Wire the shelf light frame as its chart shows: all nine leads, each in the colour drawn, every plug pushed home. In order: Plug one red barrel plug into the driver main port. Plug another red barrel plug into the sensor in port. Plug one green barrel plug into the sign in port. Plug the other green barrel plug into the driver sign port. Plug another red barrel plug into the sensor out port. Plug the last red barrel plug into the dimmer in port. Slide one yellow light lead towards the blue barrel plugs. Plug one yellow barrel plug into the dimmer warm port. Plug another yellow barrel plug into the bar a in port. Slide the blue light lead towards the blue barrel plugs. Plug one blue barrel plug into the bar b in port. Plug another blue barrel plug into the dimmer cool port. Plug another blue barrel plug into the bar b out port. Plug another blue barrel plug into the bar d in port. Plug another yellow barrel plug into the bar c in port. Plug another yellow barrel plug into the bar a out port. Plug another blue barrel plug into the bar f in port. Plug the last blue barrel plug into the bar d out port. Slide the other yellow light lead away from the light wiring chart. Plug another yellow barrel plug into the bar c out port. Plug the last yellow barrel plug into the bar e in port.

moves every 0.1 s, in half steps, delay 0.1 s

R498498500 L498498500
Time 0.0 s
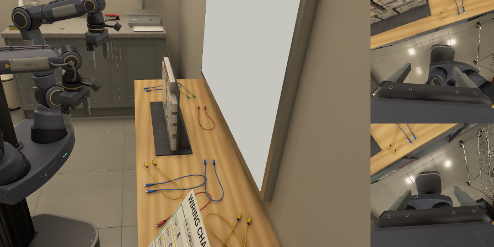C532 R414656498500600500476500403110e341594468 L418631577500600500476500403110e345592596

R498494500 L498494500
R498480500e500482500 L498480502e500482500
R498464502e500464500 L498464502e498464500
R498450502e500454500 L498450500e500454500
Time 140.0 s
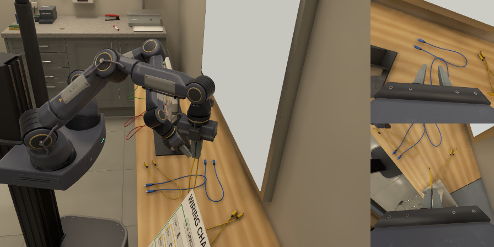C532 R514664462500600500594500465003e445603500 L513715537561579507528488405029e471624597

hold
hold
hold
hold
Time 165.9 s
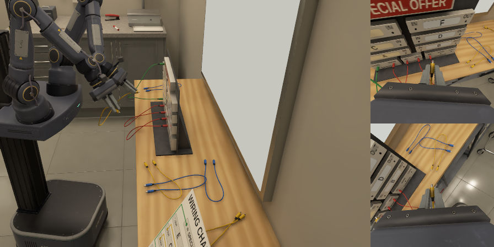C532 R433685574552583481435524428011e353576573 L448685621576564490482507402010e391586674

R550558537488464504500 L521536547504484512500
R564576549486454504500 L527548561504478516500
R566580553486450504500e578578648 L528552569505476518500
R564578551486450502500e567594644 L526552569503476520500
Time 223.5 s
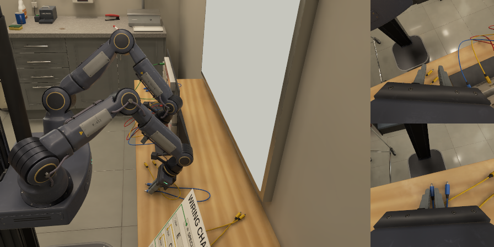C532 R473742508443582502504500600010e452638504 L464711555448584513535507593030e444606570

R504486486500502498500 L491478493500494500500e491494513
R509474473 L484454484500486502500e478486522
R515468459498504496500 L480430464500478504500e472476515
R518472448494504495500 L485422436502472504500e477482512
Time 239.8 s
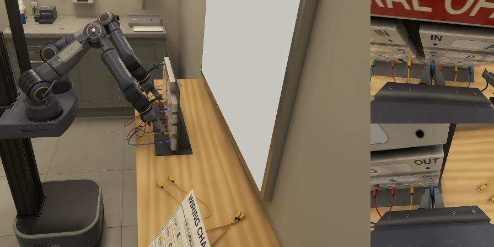C532 R484713580557582507512500401010e406614616 L478697631557582507512500401010e408618688

hold
R500498502
R500498504
hold
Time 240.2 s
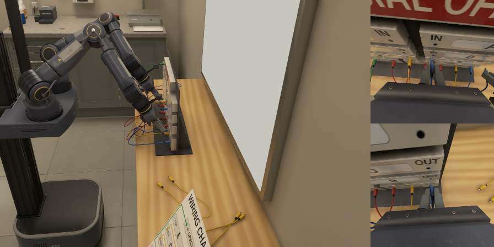C532 R484713581557582507512500401010e406613616 L478697631557582507512500401010e408618688

hold
hold
R504498502 L506498501
R509498505 L512498501
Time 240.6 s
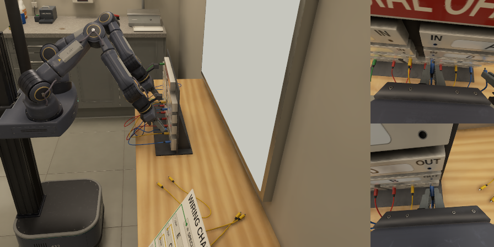C532 R484713581557582507512500401010e406613617 L478697631557582507512500401010e408618688

R514500504 L516498502
R516498502 L514498502
R514498502 L514498502
R512498501 L512498501
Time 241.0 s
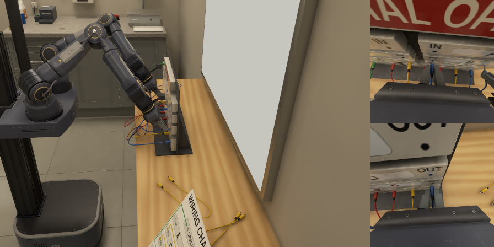C532 R488713582557582507512500401011e407614616 L482697631557582507512500401010e408619688

R510498503500500498500 L514498502
R510498503 L518496502
L522496503
R510498503 L524494503498500496500
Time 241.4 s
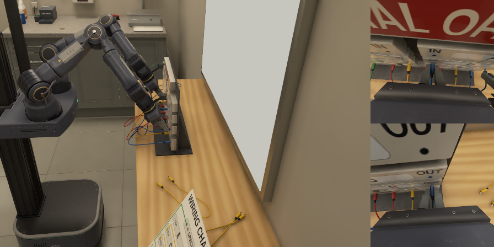C532 R488713582557582506512500401010e408615616 L483697631556583507512501401010e409621687

R514496504 L520494502
R518496504 L516494502
R520496504e506510503 L510494501
R522494505 L506496501
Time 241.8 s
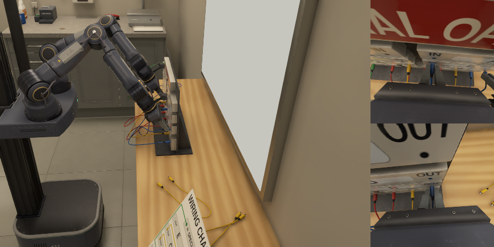C532 R489713582556583506512500401010e408615616 L484697631556583507512500401010e410621687

R518494504 L502496500
R522494505
hold
hold
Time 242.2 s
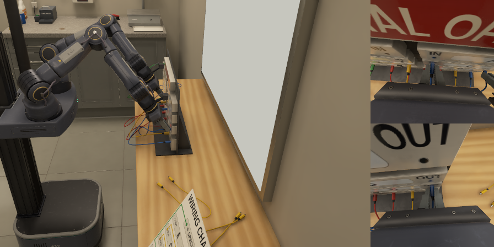C532 R490713582555583506512500401010e409616616 L484697631557582507512500401010e409621687

R514496504500500496500 L500496500
R506496503 L498498500
R500498500500500498500 L496498500500500500500
R496498500 L494498499
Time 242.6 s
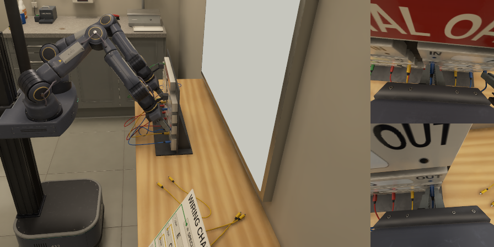C532 R490713582555583506512500401010e408616616 L484697631557582507512500401010e409621687

R496498500500500500500
hold
hold
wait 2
R494498499
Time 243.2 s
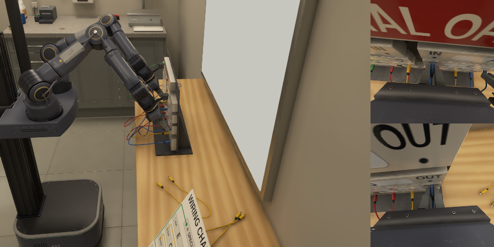C532 R490713582555583506512500401010e408615616 L484697631557582507512500401010e409620687

R492498499
hold
hold
R492498499500500502520 L494498499500500500519
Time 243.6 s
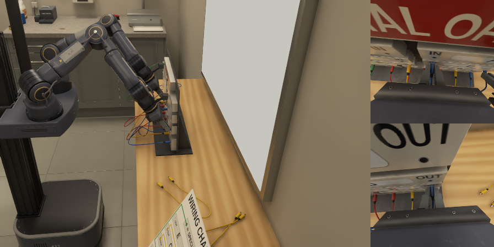C532 R490713582555583506512500401010e408615616 L484697631557582507512500401010e409620687

hold
hold
hold
L496498500
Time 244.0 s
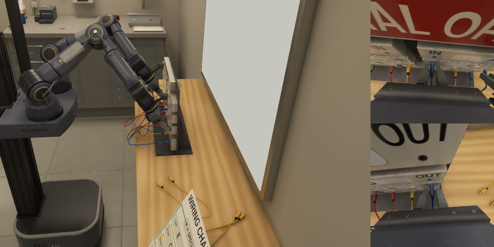C532 R489712581555584506512500401028e408615616 L484697631557582507512500401024e409620687

hold
R490496499 L490496499
R474486497 L474484499
R460474495e477476505 L458472495
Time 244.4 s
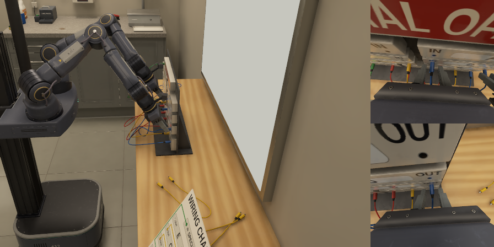C532 R488712581554584506512500401030e407615616 L483697631557582507512500401029e409620687

R454466495e471470507 L450464494
R440456495e459456505 L436454495
R424442497500498500500e441440501 L416440496500496502500e466452518
R414444512500484500500e436438495 L400444511502482502500
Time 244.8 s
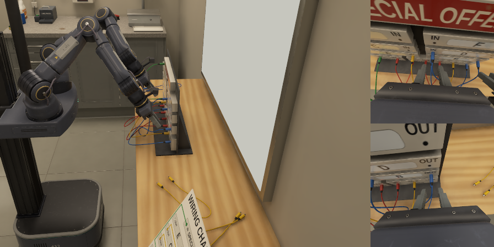C532 R477704580554584506512500401030e401607617 L471688630557582507512500401029e404612689

R419464539500462500500e447450488 L395466536504460504500
R435486561500446500500e468466484 L399490555503444506500
R446498570500440500500e482478486 L402500561503436506500
R449502573502438500500e489486487 L404502565503434506500
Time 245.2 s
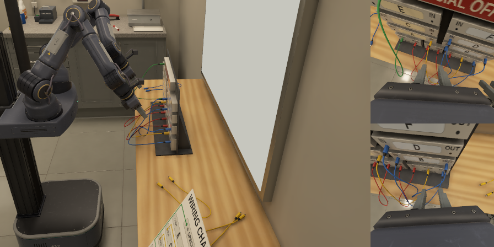C532 R461697589551583522540500408030e389596615 L449682637550583524541502409029e396602690

R449502575502436500500e493490489 L402502565503434506500
R450502571502438498500e497494492 L404504563501436508500
R449502573502438498500 L402504563501434508500
R449504573500438500500 L402504565501432508500
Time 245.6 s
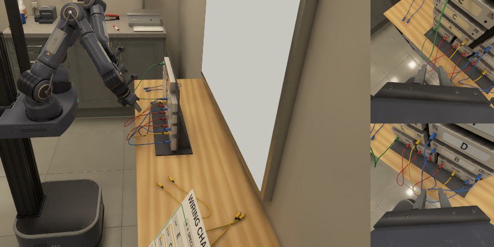C532 R450698604536583543577500436030e387593613 L429683651530585544578505437029e391597690

R449502573500438500500 L402502563499434508500
R450502569502440500500 L404502563497436508500
R450502571502438500500e498508516 L402502565497434508500
R452502567500440500500e497512524 L405504559497436506500
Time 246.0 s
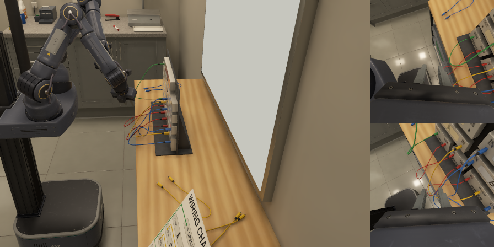C532 R440699619514582555597500476030e386592612 L409684664503586551597509480029e384593695

R452502565500444500500 L409504558497438506500
R460502552502454500500 L424502548497448506500
R472502537502468500500 L446500532498462504500
R486500520500482500500 L468500516498478502500
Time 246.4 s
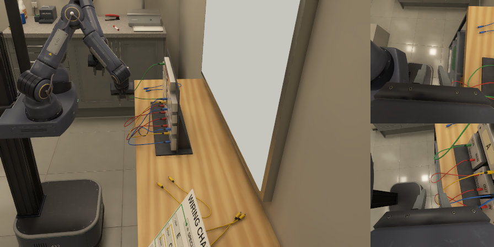C532 R431700632492582556599500514030e385594617 L391684675480587545597512520029e373588703

R493498505500492500500
hold
hold
hold
